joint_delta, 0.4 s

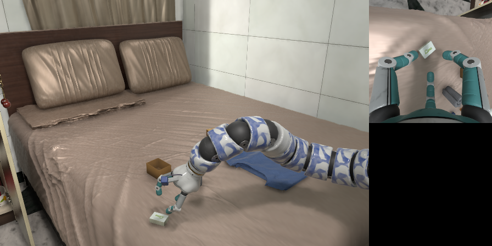R joints -39 8 29 31 45 -36 107, 735 101 96, 55 11 -83, 58 -76 28, 58, tips 0 -37 147, 32 18 147, -32 18 147. Torso joints 302. Camera 241 713 668, 53 -76 -38, -82 -57 -2

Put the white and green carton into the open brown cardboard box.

R501500499500500500499501t500500500i500500500m500500500 T491
